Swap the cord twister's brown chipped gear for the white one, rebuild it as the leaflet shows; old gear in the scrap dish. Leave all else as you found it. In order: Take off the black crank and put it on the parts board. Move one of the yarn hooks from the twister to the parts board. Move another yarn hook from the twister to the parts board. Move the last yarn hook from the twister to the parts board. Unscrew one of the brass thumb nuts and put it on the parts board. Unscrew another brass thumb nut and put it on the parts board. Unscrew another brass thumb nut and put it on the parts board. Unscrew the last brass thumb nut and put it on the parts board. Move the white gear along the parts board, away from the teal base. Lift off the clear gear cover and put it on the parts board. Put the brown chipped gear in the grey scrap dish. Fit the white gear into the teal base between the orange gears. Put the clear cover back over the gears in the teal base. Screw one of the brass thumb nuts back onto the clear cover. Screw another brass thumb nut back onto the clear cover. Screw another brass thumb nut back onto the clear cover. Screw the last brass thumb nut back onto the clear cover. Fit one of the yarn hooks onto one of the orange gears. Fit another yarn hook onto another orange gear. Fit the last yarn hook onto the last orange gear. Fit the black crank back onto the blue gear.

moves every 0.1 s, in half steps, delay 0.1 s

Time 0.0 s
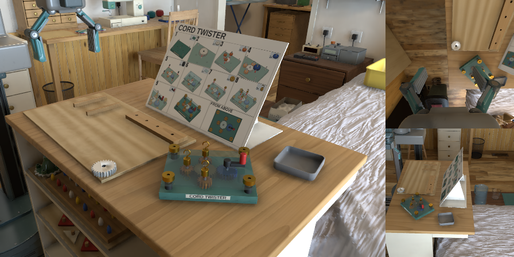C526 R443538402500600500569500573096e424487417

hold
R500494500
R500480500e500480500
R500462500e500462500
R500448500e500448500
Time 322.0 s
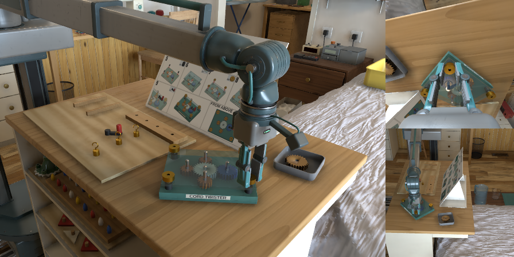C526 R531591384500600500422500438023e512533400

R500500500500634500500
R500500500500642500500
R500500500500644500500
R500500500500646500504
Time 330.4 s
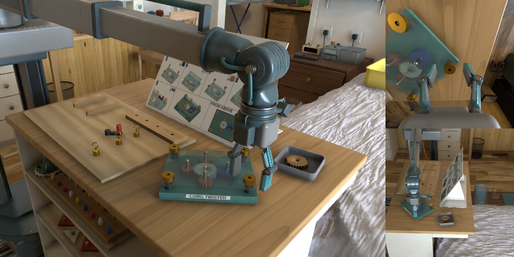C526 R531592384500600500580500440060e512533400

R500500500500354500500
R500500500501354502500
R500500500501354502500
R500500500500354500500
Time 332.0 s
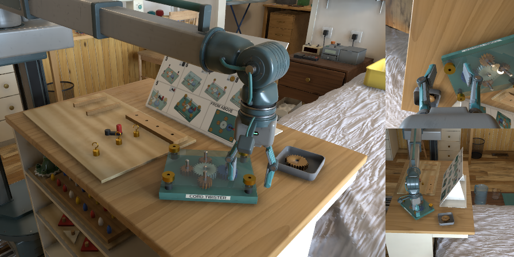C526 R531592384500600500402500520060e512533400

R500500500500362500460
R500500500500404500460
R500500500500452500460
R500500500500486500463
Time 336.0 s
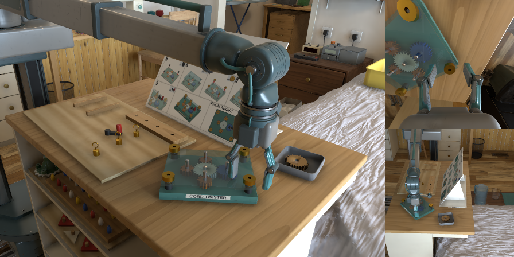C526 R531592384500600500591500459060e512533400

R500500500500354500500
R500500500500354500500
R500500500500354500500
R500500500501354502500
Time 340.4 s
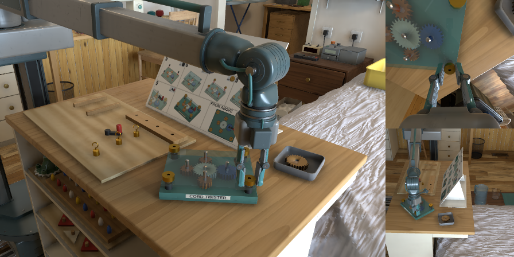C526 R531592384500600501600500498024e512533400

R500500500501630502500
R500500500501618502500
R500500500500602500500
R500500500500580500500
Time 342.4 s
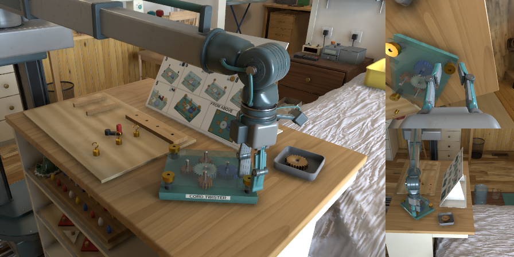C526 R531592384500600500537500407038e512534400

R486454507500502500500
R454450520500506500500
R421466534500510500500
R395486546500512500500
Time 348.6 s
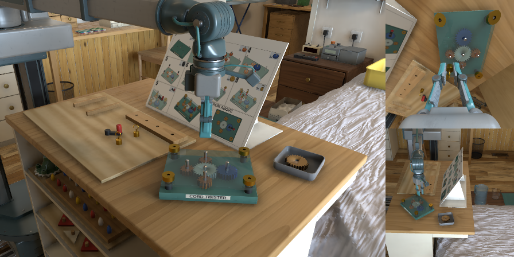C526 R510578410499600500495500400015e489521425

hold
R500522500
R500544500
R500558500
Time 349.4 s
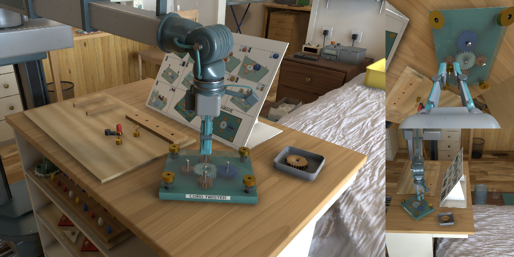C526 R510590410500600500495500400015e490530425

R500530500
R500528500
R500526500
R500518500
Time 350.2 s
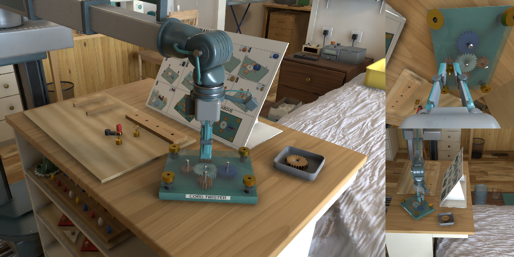C526 R510592410500600500495500400015e490533425

R500490500
hold
hold
R500496500500500500517
R500498500
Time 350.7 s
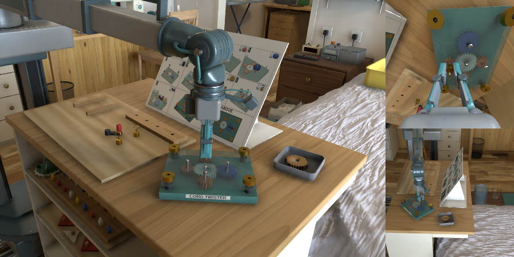C526 R510591410500600500495500400015e490532425

hold
hold
hold
hold
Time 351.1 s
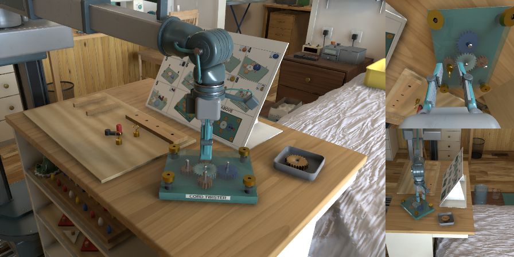C526 R510591410500600500495500400032e490532425

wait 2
R498474501
R493448505
R466436516
R435448532
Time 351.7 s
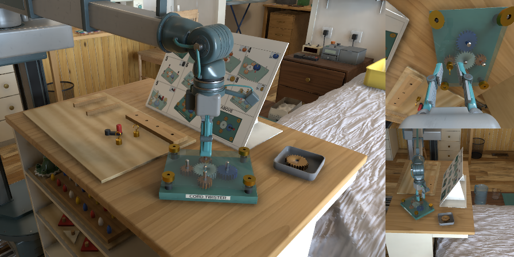C526 R509587410500600500495500400032e490529425

R406476546
R390498554499500498500
R382514557
R382518557
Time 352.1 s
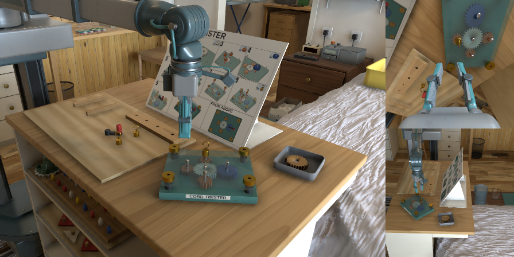C526 R495581417500600500495500400032e475523432

R385518558
R385520558
R383520558
R386518555501500502503
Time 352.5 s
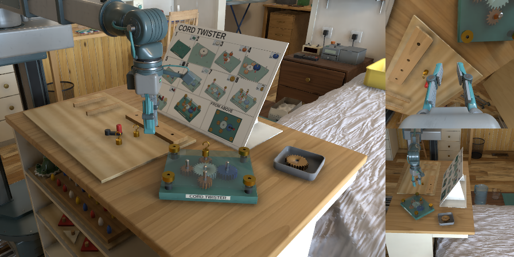C526 R474584427501600500495500400032e454526443

R402514547
R426512537
R457508522
R480504509
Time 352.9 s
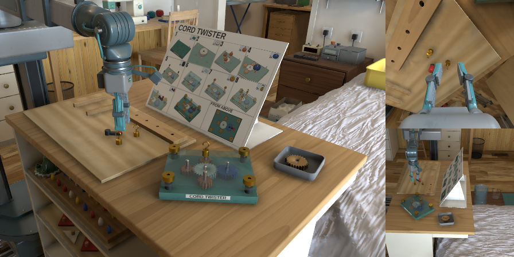C526 R456587436501600500495500400035e437528452

hold
hold
hold
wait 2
R500516500
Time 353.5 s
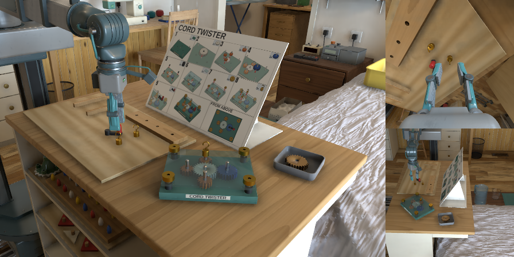C526 R454588437500600500495500400035e435528454

R500534500
R500550500
R500554500500502500500
R500548500
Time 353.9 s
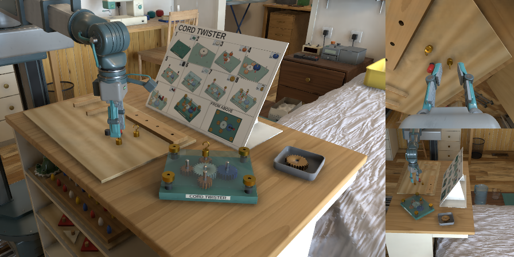C526 R454594437500600500495500400035e435533453

R500536500
R500522500
hold
hold
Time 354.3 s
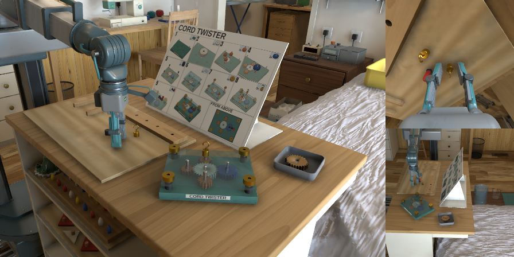C526 R454600437500600500495500400035e435539453

hold
R500500500500500500465
hold
hold
hold
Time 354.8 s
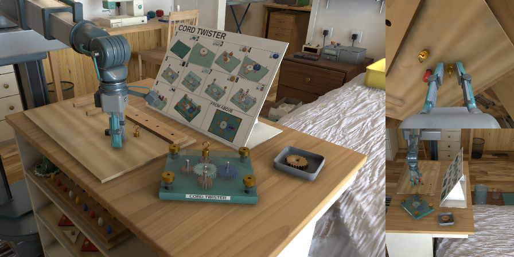C526 R454600437500600500495500400023e435539453

hold
hold
hold
hold
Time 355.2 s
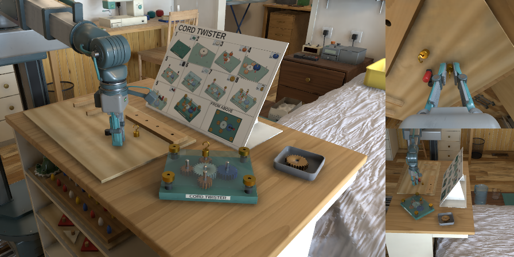C526 R454600437500600500495500400015e435539453

hold
hold
R500474500
R503446497
R520420484
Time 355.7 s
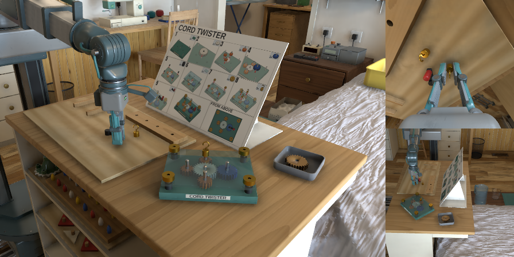C526 R454598437500600500495500400015e435538453

R540414469
R566434447
R585458429
R599478420
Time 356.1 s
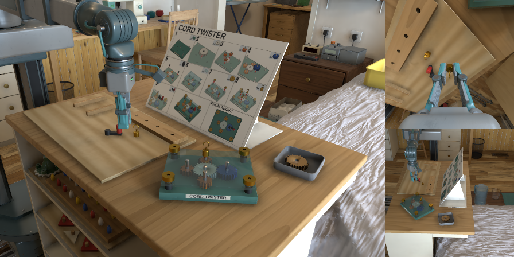C526 R462584431500600500495500400015e441526449

R602484417
R602486417
R600484418
R601484420
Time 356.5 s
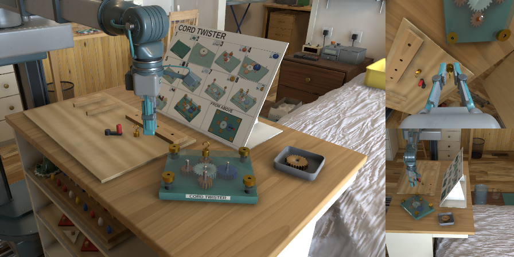C526 R480581416500600500495500400015e459524434

R598484423
R583488435
R562492448
R538494470
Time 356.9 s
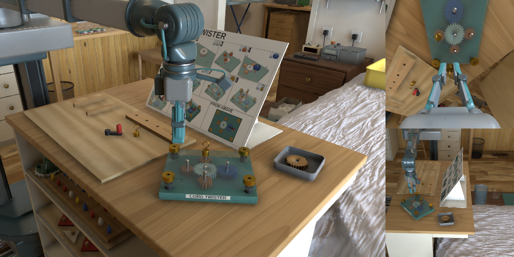C526 R496579403500600500495500400015e476521420

hold
hold
hold
R500524500500498500500
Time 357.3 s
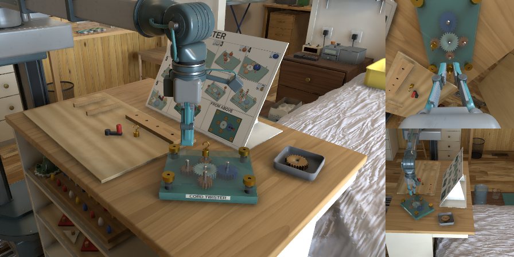C526 R499578400500600500495500400015e480521417

R499546498
R499558498
R500554500
R500546500
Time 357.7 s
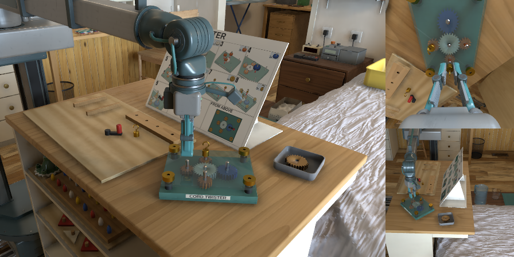C526 R499586400500600500495500400015e480526416

R500540500
R500536500
R500530500
R500528500
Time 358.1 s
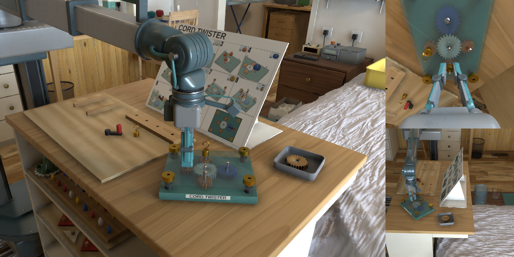C526 R499591400500600500495500400015e480532416

R500526500
R500518500
R500506500
R500498500
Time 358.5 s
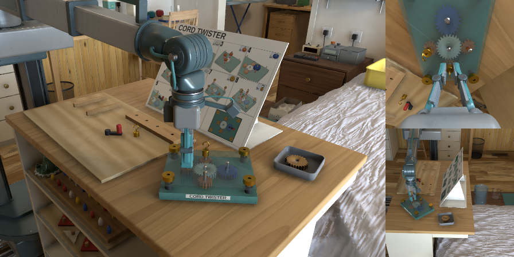C526 R499592400500600500495500400015e480533416

R500490500
hold
hold
hold
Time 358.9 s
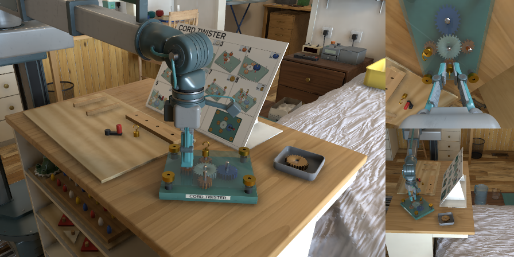C526 R499591400500600500495500400015e480532416

R500496500500500500517
R498498501
hold
hold
hold
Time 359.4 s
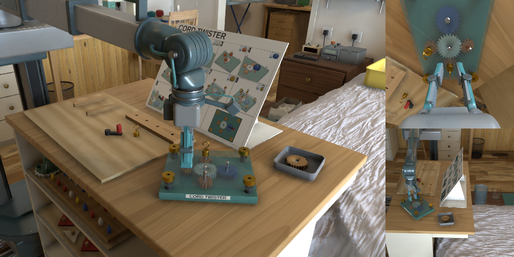C526 R499591400500600500495500400032e480532416

R500502500
hold
hold
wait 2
R500474500
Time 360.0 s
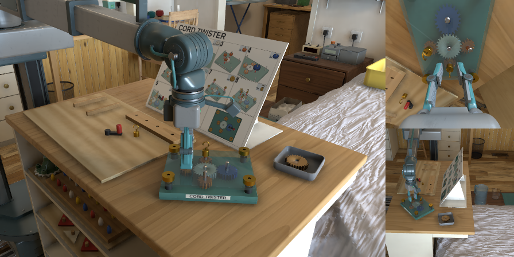C526 R499591400500600500495500400032e480532416

R498448505
R480436528
R459448557
R439474581500502500500
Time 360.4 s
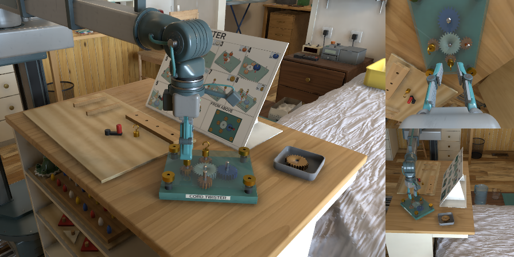C526 R498584402500600500495500400032e479526418

R430498595
R425514601
R423518601
R423518601
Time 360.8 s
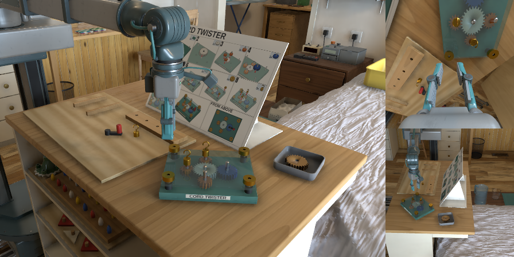C526 R487582417500600500495500400032e467524433

R425518601
R426520603
R428520597500500500503
R436516584
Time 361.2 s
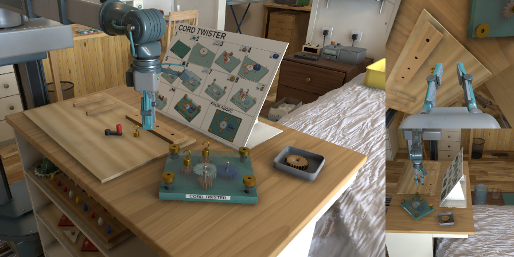C526 R473585436500600500494500400032e453527451

R452512563
R473506537
R487504517
hold
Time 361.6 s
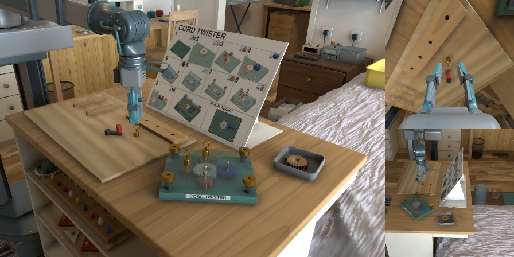C526 R464588448500600499495499400035e443528463

hold
hold
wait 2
R500516500500498500500
R500532500
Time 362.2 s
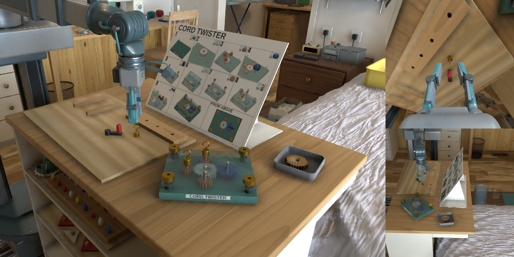C526 R463588449500600500495500400035e443529463

R500548500
R502554499
R500548500
R500536500
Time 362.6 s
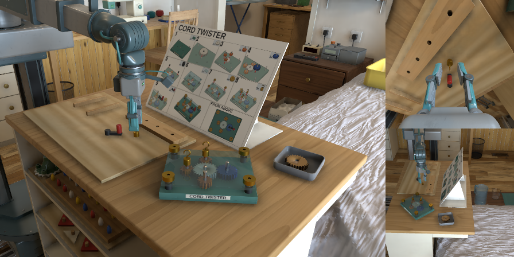C526 R463595449500600500495500400035e443535463

R500522500
hold
hold
hold
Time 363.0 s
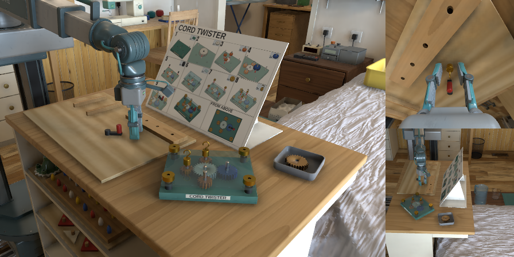C526 R463600449500600500495500400035e443539463

R500500500500500500465
hold
hold
hold
hold
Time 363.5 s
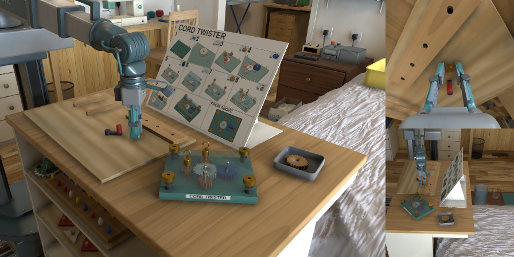C526 R463600449500600500495500400018e443539463

hold
hold
hold
hold
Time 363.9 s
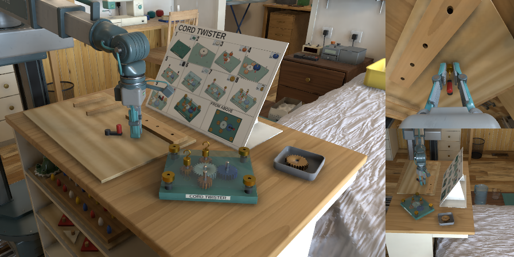C526 R463600449500600500495500400015e443539463

hold
R500472500
R502442495
R517418477
R535416454
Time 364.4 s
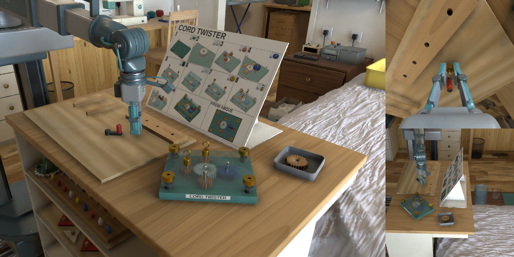C526 R464596448500600500495500400015e443535463

R557438427
R573464406500502500500
R582482397
R585486392
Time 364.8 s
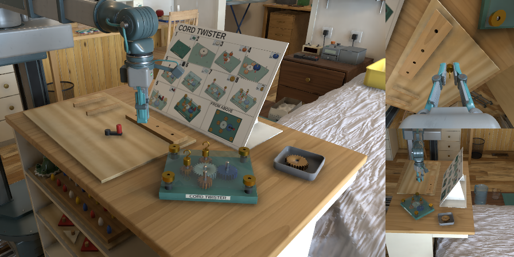C526 R472584437500600500495500400015e452525452

R583488392
R583488392
R583488394500500500500
R583486392
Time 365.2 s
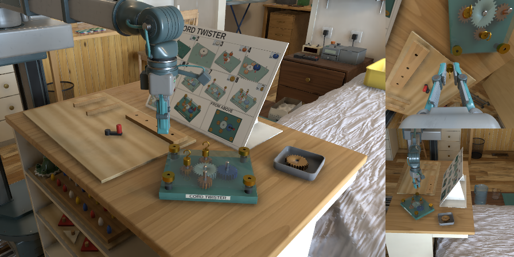C526 R487582418500600500494500400015e467524434

R581486393
R578488396
R569490412500498500500
R554492432
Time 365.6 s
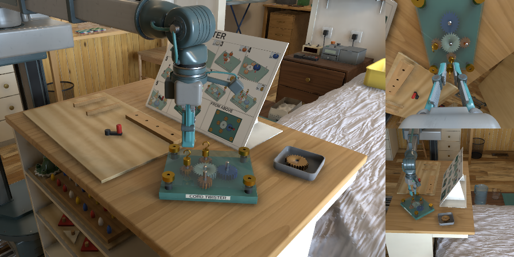C526 R502579399500600500494500400015e483522415

R532494459
hold
hold
R500500500
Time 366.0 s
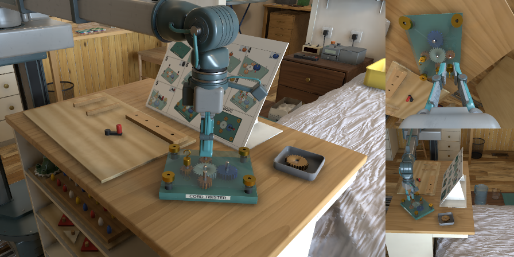C526 R509578390500600501495501400015e490521406

hold
R500504500
R500524500
R500544500
R500556500
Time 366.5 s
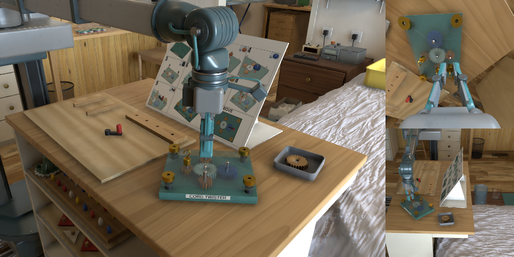C526 R509579390500600500495500400015e490522406

R500554500
R500546500
R500540500
R500536500
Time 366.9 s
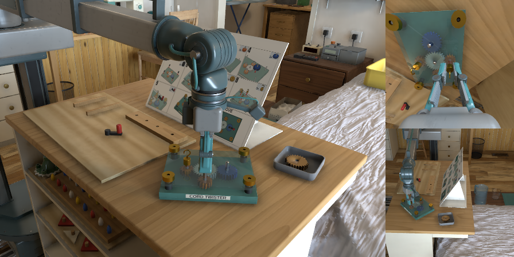C526 R509589390500600500495500400015e490530406

R500530500
R500528500
hold
R500518500
